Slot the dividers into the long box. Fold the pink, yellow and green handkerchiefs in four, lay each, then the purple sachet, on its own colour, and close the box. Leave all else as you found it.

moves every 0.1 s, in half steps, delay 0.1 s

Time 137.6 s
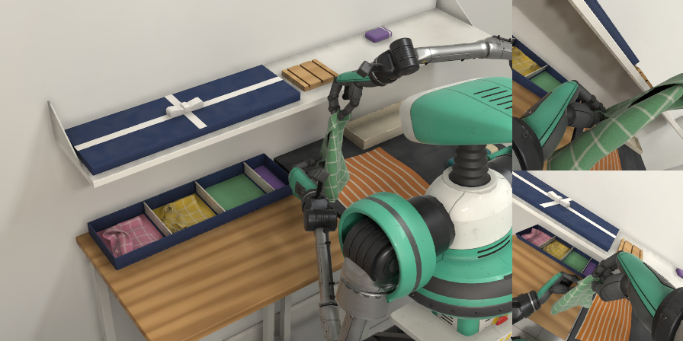C537 R552748627478597489436494577000t516543622i523556625m505555624r490543556l478542551e660714636 L539785632552512585585503447000t514461625i523452625m508451626r490457556l478458551e540816500

R508514478490506493500 L444484438475524534500
R510520479488506493500 L441476431473526538500e324374435
R511526483488506493500 L443468430473528540500e341342432
R511532485490506493500 L445464430473526538500e371318432
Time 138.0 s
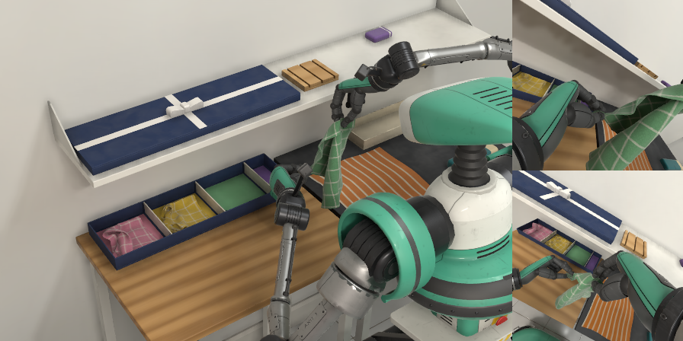C537 R554751623482597483439503579000t516543622i523556625m505555624r490543556l478542551e659714636 L528783618558540571573512433000t514461625i523452625m508451626r490457556l478458551e508794486

R509538487490506493500 L451460434475524536500e406312439
R503538486490504493500 L460458441478522532500e440316449
R499538488492504493500 L468458447480522529500e473366460
R493546483492506493500 L470456446478522532500e498436474
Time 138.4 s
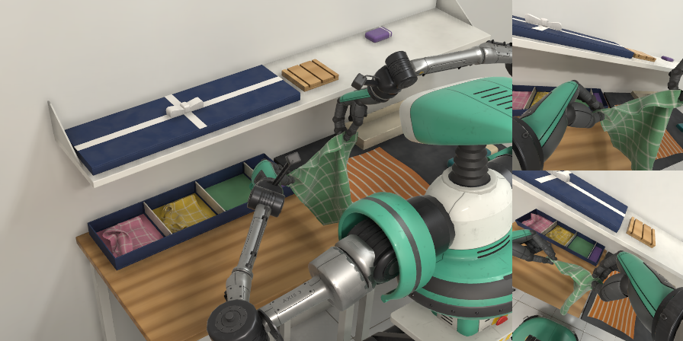C537 R555759620486596477442511581000t516543622i523556625m505555624r490543556l478542551e658715637 L520776604556564553559515421000t514461625i523452625m508451626r490457556l478458551e495760475

R490558477490506493500 L472458438473526536500
R484564469488506493500e464506505 L477462432471528540500
R483568465488506493500 L481472434471528538500
R486554471492506495500 L488480449478522530500
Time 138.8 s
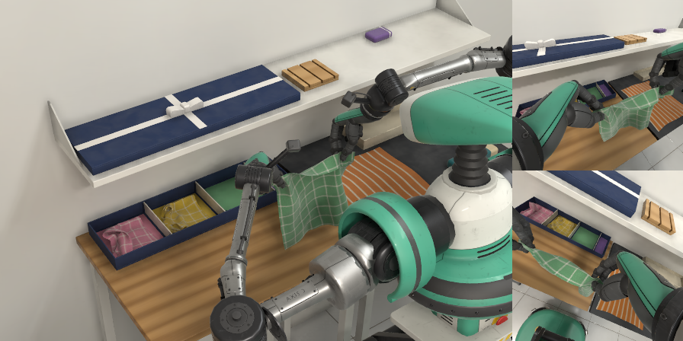C537 R552772614490595471447519582000t515543622i523556625m505555624r490543556l478542551e651717638 L515769591543585530541511409000t514460625i523452625m508451626r490457556l478458551e496758473

R491536481494504498500 L490488467484516521500
R494518494498502500500 L493498485493508512500i498509496
R496514504 L494508502
R489526517506502502500 L487526519504498502500
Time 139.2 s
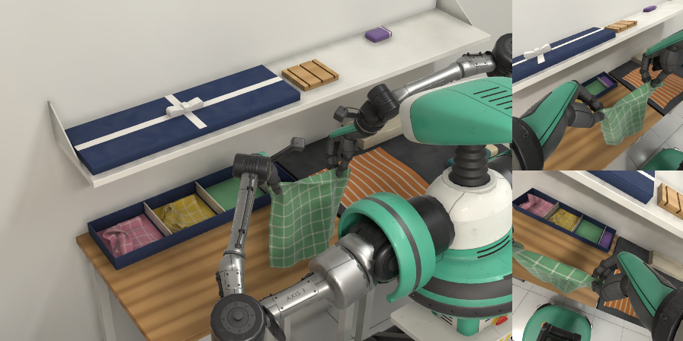C537 R551778612490595469449521583000t515543622i523556625m505555624r490543556l478542551e647719639 L513769587536591521533509406000t514460625i525453625m508451626r490457556l478458551e495757473

R480544531510504507500 L475546536508496507500
R471560546513504509500 L466564552511492509500
R466570554515504511500 L459574563515490509500
R466572558517506511500 L457576565517488511500e483370541
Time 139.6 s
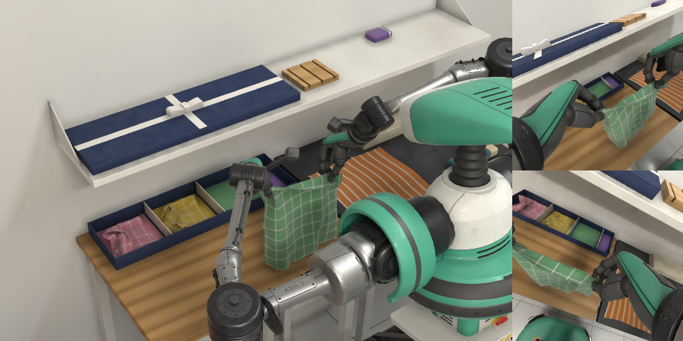C537 R544790622483596478450511586000t515543622i523556625m505555624r490543556l478542551e644723641 L505782598530591530537518409000t514460625i525453625m508451626r490457556l478458551e493745475

R468566556519506513500 L457572563519490511500
R468558552519506513500 L466566560519492509500
R468554548519506511500 L466560556517492509500
R469550546517506511500e470526502 L466556554517492509500e476538554
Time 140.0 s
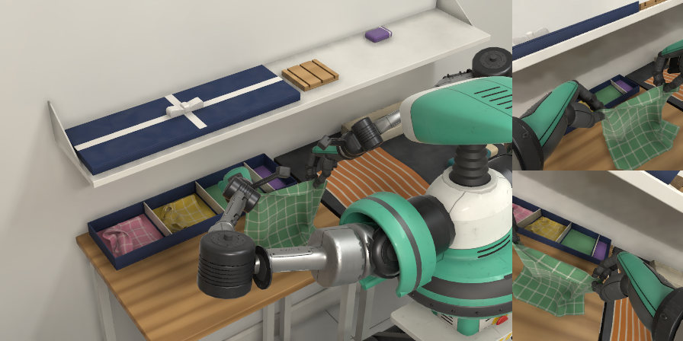C537 R537802633475597491454496588000t515543622i523556625m505555624r490543556l478542551e638730642 L497795610521589542540531414000t515460625i525453625m508451626r490457556l478458551e489732488

R466548550517506511500e480512501 L462558557517490511500e480546555
R464550557519506513500e470536500 L459560563519490511500e481550561
R461548561519506513500 L455558567519488511500e488538575
R461546561517506511500 L455556569517488509500
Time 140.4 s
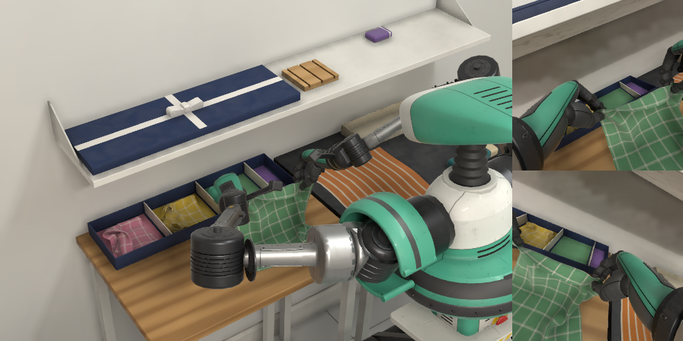C537 R530811643468595502457484589000t515543622i523556625m505555624r490543556l478542551e632737641 L489806622512585551543542420000t515460625i525453625m508451626r490457556l478458551e485740502

R459534563517506511500 L457546571517490509500
R459532563515504509500 L457542569517490511500
R464522557511504509500 L464528559515492509500
R477512538 L477514538
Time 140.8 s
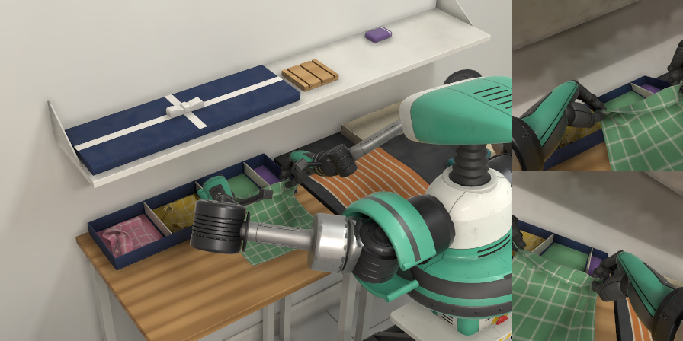C537 R522818655463592512461473588000t515543622i523556625m505555624r490543556l478542551e625744640 L481814636504580560544553427000t515460625i524453625m508451626r490457556l478458551e486738523

R495502510498500500500 L494504506500500500500
R516496477487496491500 L516494469488506493500
R529492458481494487500 L530488448479512486500
R532490452479492486500 L536488445475514484500
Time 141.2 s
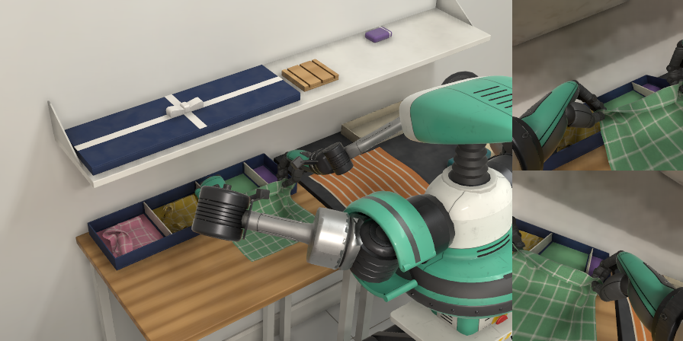C537 R524818653467594505458481589000t515543622i523556625m505555624r490543556l478542551e627742640 L483814632509583555543546423000t515460625i525453625m508451626r490457556l478458551e487734521

R525492460481494489500 L529492454479512486500e495482456
R516496477486496493500 L518496471487508491500e496494468
R507500490494498496500 L507498486e497500484
Le500498496
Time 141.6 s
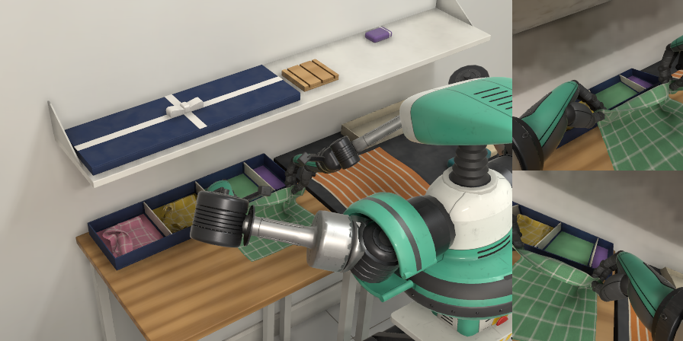C537 R528817647472596495455491589000t515543622i523556625m505555624r490543556l478542551e629740641 L487813625518587546541536416000t515460625i525453625m508451626r490457556l478458551e486731515

hold
hold
R505500492 L509504487
R511502487502500502500 L520510471502500502500
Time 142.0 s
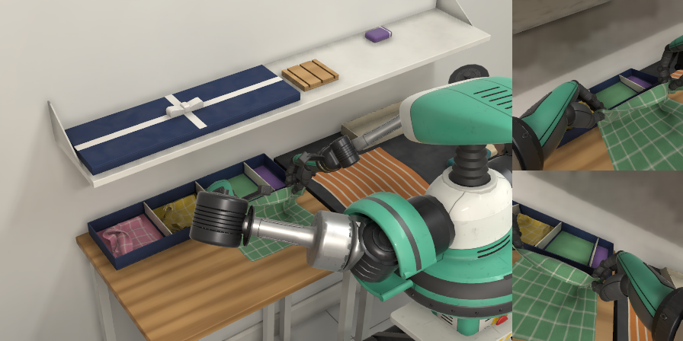C537 R528818646472596495455491589000t515543622i523556625m505555624r490543556l478542551e629739641 L488814624518587546541535416000t515460625i525453625m508451626r490457556l478458551e486731514

R518504477504500502500 L532518452506500502500
R522506472506500504500 L541520439508500505500
R527510464508500505500 L545526433508500505500
R529516460508500505500 L545528437506500504500
